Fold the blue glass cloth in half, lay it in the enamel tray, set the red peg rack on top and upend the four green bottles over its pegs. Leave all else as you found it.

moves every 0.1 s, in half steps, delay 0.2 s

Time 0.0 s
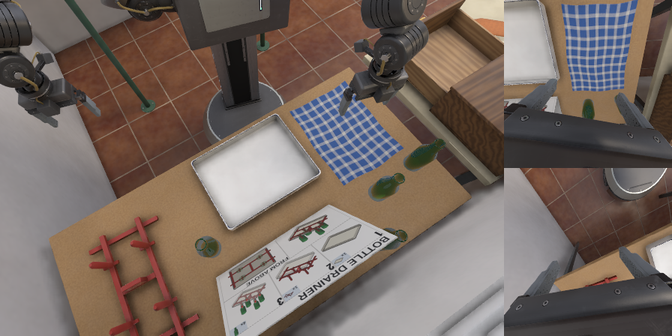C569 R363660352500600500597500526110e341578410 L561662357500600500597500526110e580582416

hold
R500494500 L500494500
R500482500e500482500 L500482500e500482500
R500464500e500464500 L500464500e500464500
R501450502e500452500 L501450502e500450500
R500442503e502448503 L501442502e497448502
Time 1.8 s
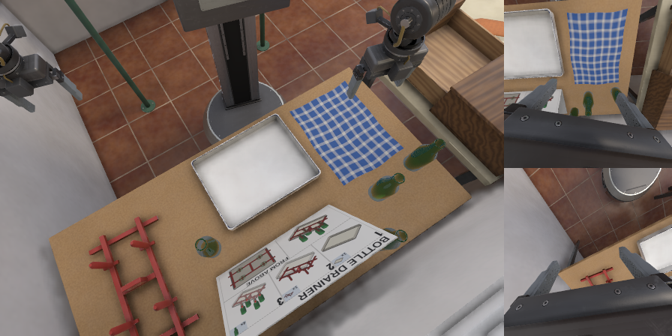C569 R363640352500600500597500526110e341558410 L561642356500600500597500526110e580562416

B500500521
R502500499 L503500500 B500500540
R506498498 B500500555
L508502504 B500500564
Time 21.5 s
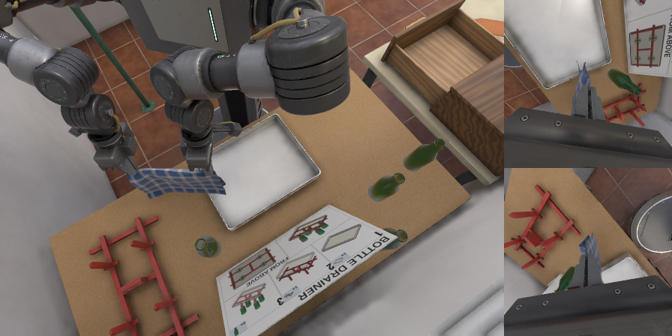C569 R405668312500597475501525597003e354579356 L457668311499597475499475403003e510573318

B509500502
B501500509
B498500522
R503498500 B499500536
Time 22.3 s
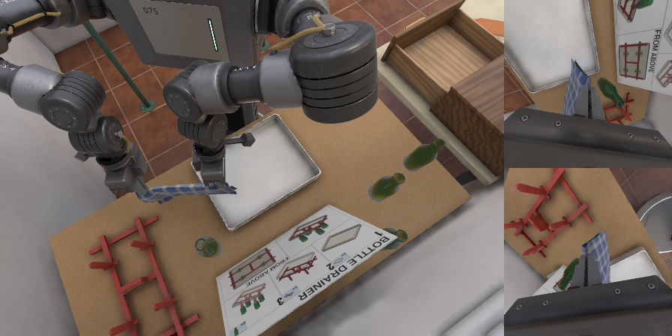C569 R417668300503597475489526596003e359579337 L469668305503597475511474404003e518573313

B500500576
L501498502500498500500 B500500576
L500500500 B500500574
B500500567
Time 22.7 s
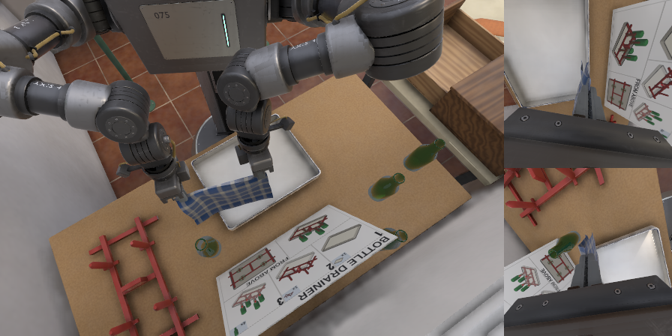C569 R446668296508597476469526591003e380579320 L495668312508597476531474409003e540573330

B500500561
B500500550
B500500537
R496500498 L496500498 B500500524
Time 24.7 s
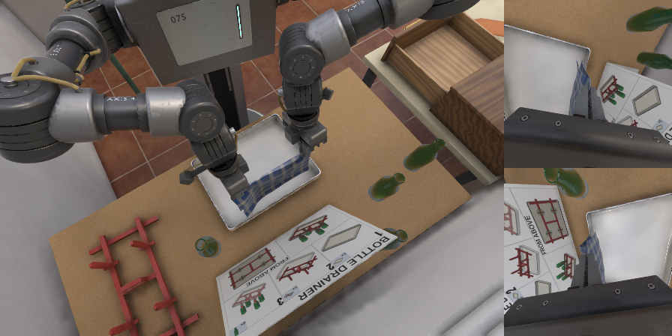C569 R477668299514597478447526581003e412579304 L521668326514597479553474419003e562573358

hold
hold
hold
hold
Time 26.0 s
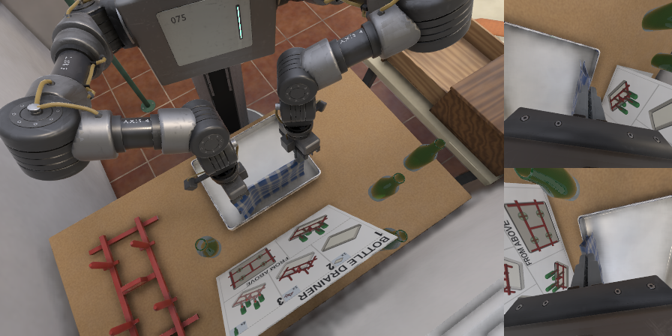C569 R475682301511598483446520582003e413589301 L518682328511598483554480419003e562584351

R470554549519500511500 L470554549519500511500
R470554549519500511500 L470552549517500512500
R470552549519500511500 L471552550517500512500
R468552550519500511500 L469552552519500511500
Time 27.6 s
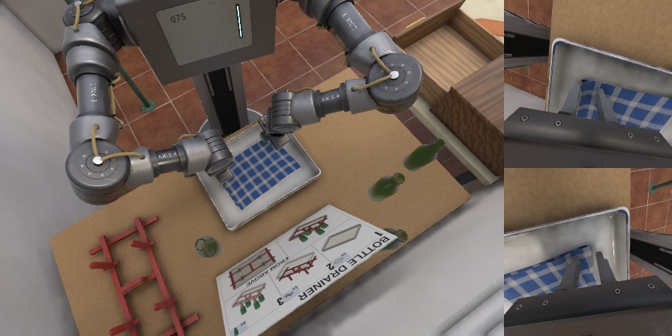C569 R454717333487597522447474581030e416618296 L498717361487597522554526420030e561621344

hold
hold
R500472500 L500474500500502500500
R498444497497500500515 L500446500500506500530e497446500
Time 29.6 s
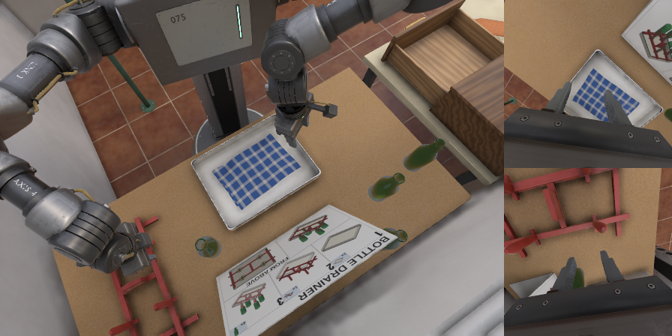C569 R414684263498600506450494587045e375592300 L519668339520598496445508417060e554568356

R448500414492502499500e519526488 L530450447488558497500
R466506443e515528491 L530452447486558498500
R484508472497500500500 L527452446486558498500
R495504491 L527452446487558500500
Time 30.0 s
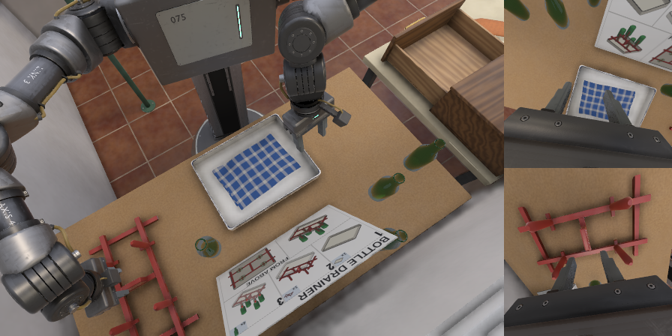C569 R401683244500600501451499587045e376595299 L525658329518596480417504445060e560562364

L526452445487558500500
L526454445487560500500
L523456444488558501500
L521456446487556503500
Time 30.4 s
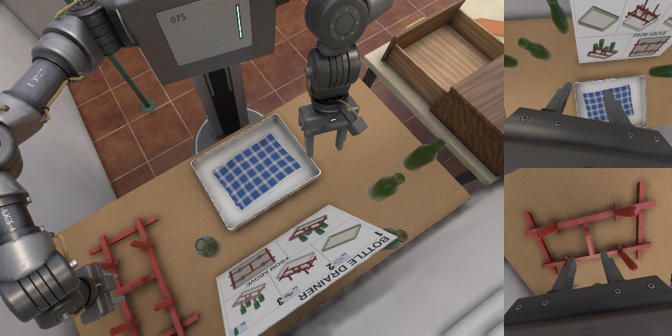C569 R400683242500600500451500587045e378598298 L530648318508594467402501481060e571562373

L518464455490546503500
L514476469491534502500
L505486484496518501500
hold
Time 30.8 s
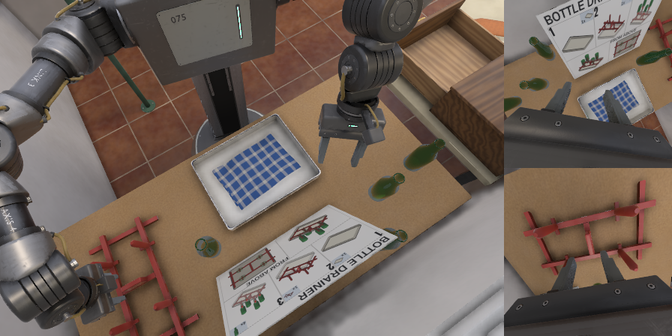C569 R400683242500600500451500587045e378598298 L534641308493591460401500516060e580566380

hold
hold
hold
R500520503 L503500500
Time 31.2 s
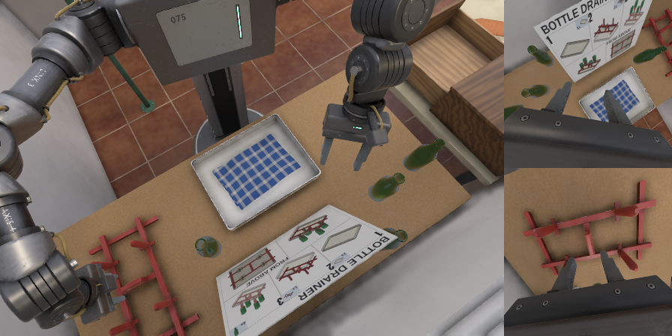C569 R400684242500600500451500587045e378597298 L534639307491591459402500521060e582567381

R498544504
R496570505 L500500500
R495582504e491558492
R495582506
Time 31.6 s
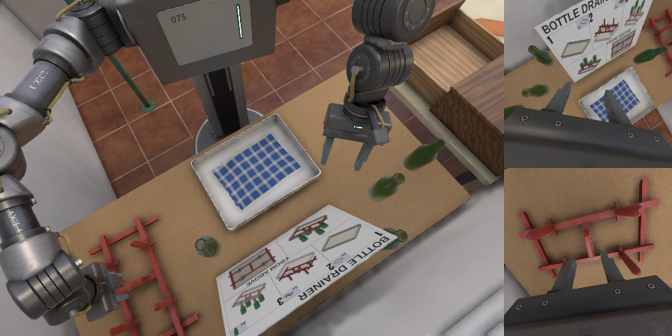C569 R400689242500600500451500587045e377600297 L535639307491591459402500521060e582567381

R497570502
R500554500
R501542502498500501460
R501528502498500501460
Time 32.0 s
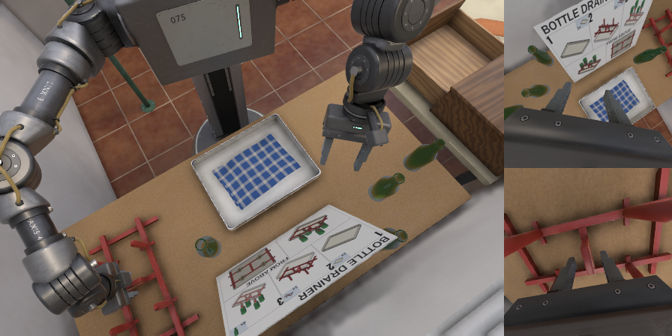C569 R399704243500600500452500587045e376610296 L534639307491591459402500521060e582567381

R500514500500500500460
R500504500499500498465
hold
R498500501500500500500
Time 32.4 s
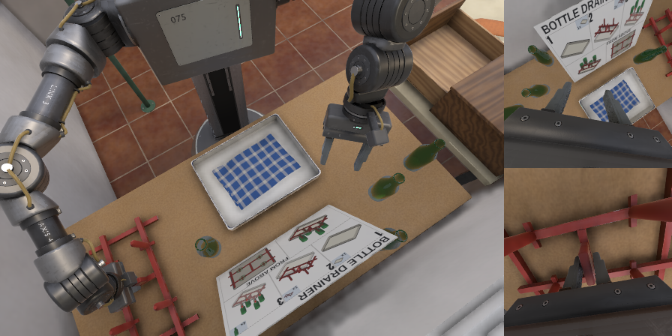C569 R399709243500600500451500587014e377615295 L535639307491591459402500521060e582567381

R500500500
hold
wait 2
R500476500500494500500
R500448500500486500500e492474503
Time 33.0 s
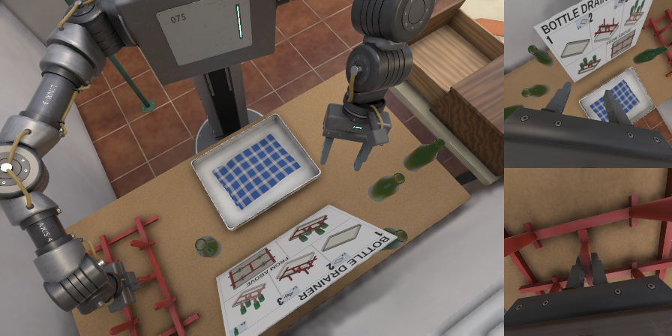C569 R399709243500600500452500588014e377615296 L535639307491591459402500521060e582567381

R500406500500476500500
R502380503500468500500
R509366508500462500500
R519368521500460500500e496408521
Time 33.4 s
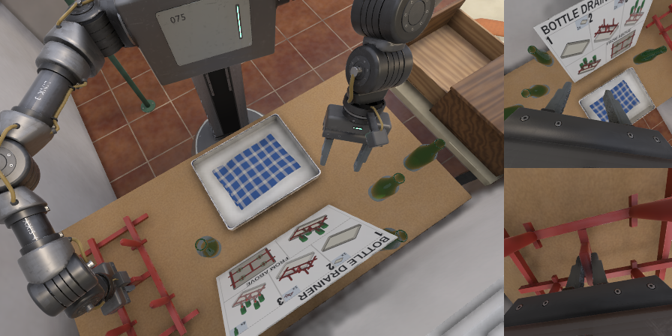C569 R399698243500600500442500581014e375610296 L534639307491591459402500521060e582567381

R543386545500460500500e494410525
R564410567500460500500
R583438585500462500500
R591460594502466499500e504458515
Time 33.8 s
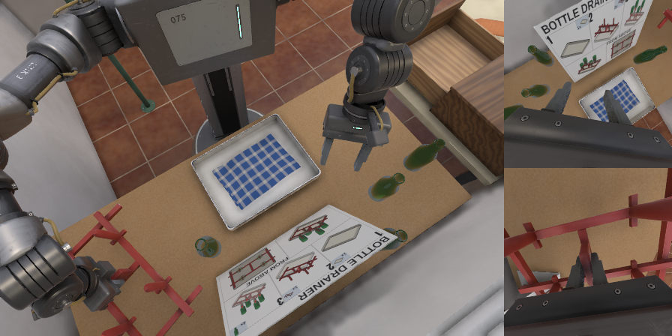C569 R403676247500600500424500565014e374592300 L535640307491591459402500521060e582567381

R597478599502468499500e516464511
R597486599502468499500
R600492600500466500500
R597496599502464499500
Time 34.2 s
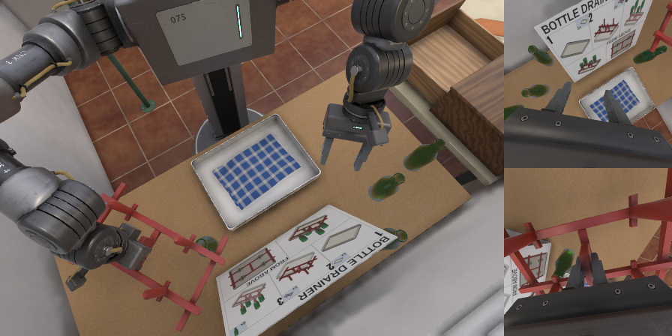C569 R422667267500600499409500542014e374583303 L534639307491591459402500521060e582567381

R600504600502462499500
R599512598502460499500e572492495
R600520600503458500500e583494496
R597524599502458499500e590500499
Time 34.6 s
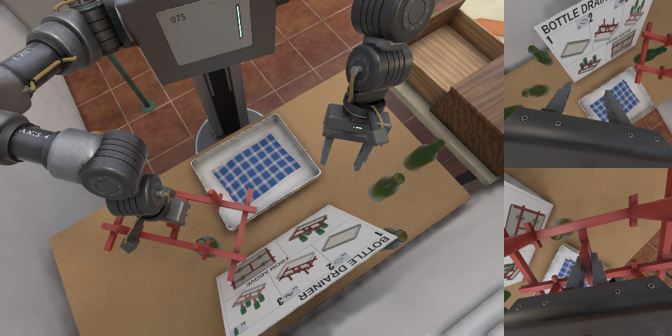C569 R441667286500600499402500518014e383580303 L534639307491591459402500521060e582567381

R596532598500458500500
R594536595500456500500
R592542596502456499500
R591542594502456499500
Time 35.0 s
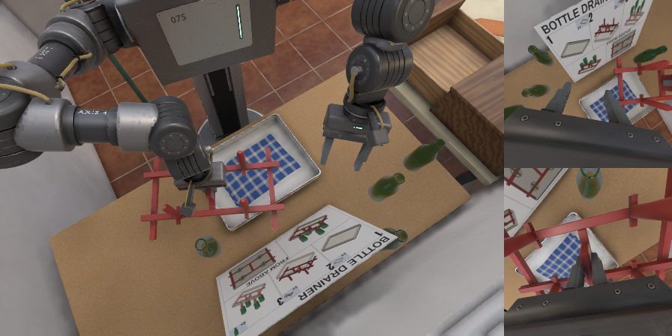C569 R460672305500600499401500488014e401580303 L535639307491591459402500521060e582567381

R587544589500456500500e613524521
R581540582500460500500e606522529
R562530563500470500500e581518526
R544520547502478499500e556516520
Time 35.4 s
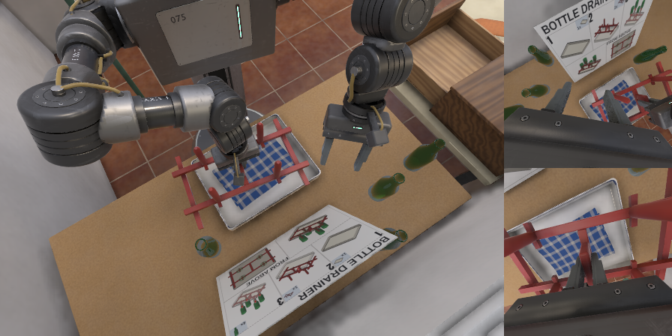C569 R478681323500600500409499459014e423585305 L535639307491591459402500521060e582567381

R521508524e526506510
R506502508
hold
hold
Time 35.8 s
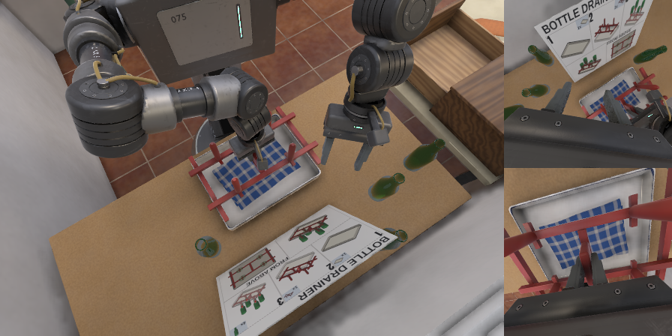C569 R486685332500600500415500447014e436588309 L535640307491591459402500521060e582567381

hold
R500518500
R500540500
R498554501500498500500
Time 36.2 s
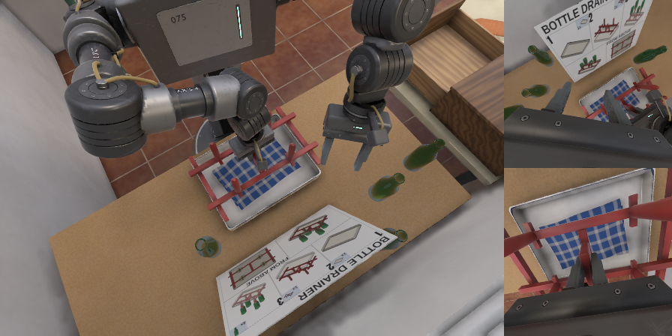C569 R486685331500600500415500448014e436588309 L535639307491591459402500521060e582567381

R500554500
R500544500
R498532501
R498524501
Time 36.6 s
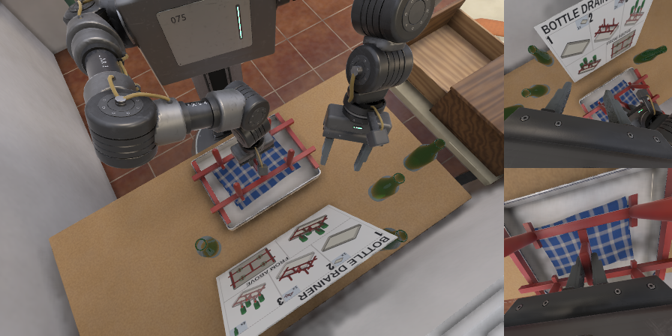C569 R486696331500600500415500447014e438595308 L535640307491591459402500521060e582567381

R498520501
R500520500
R500516500
R500510500
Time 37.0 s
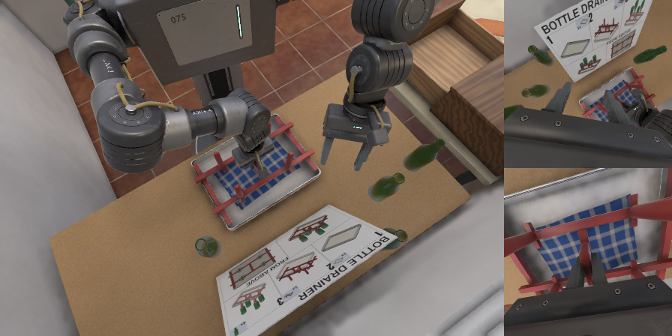C569 R486701331500600500415500447014e439600307 L535639307491591459402500521060e582567381

hold
hold
R498500501500500500531 L520510502
L543522507502496499500
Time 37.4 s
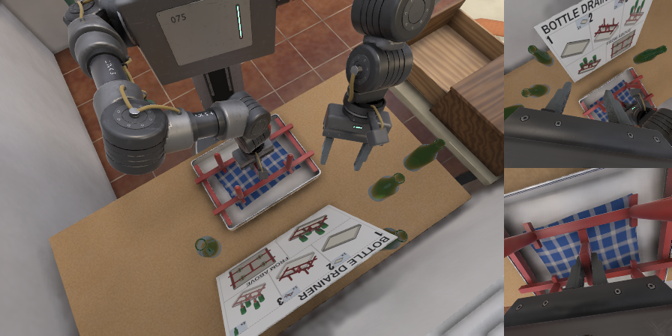C569 R486703331500600500415500447014e440602307 L535639307491591459402500521060e582567381

R500496500 L572538515503492500500
R502490499 L590548519504490499500
R500468500 L602556520504490499500
R500442500 L606558519504488499500
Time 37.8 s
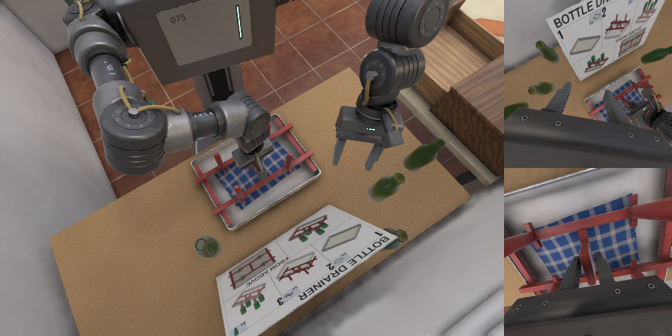C569 R486703331500600500415500447035e439602307 L544645309492591460402499518060e586570383

R499408498500502497500e473424508 L606562519504488499500e545544538
R498386494500502490540 L604562520504488499500
R492390481501502472540 L599562520504488499500
R486410465502502453531 L589558517504488499500
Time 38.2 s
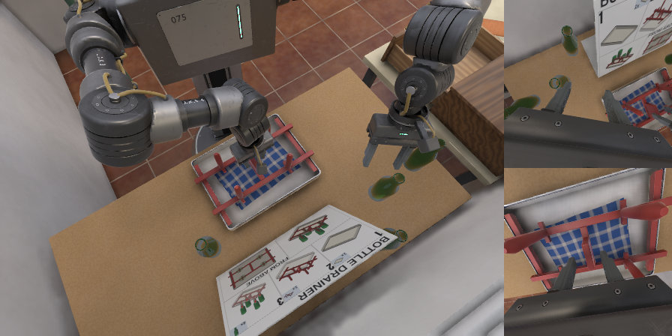C569 R486689331502600500415501447051e437594308 L566657312496592462400499510060e596580391

R480430455505504441500 L569548510503490498500
R479438450505504438500 L546534504503494498500
R479444450505504438500 L524518502
R482444453504504436500 L508504501
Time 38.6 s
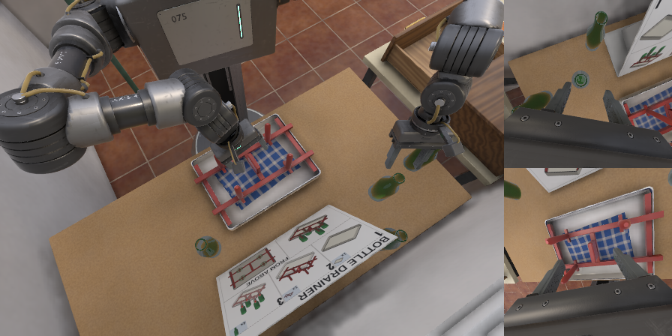C569 R484672324533594501419529449089e412585302 L582668316499593464400499503060e602588396

R483442455504504436500e326580501
R480440455504504436500
R479440453504504436500
R476440453505504438500
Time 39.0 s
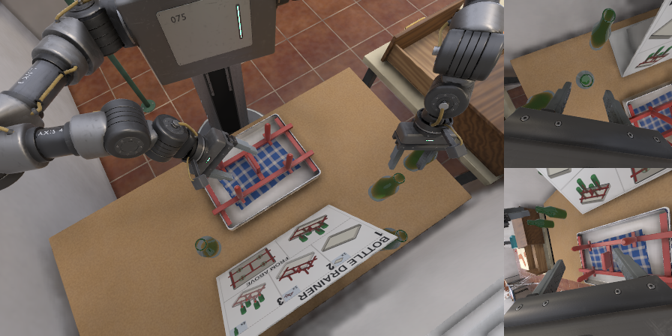C569 R480660315570572502437562452089e376598298 L584669316499594465400500502060e603590397

R476438453505504438500
R477438454503504439500
R481448462502504448500
R485462471502502460500
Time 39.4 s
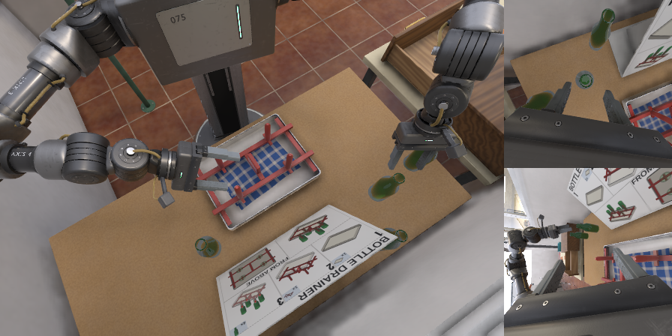C569 R475648306593537501467584456089e350616305 L584669316499594465400500502060e603590397

R492478483502502476500
R499492496501500492500
hold
hold
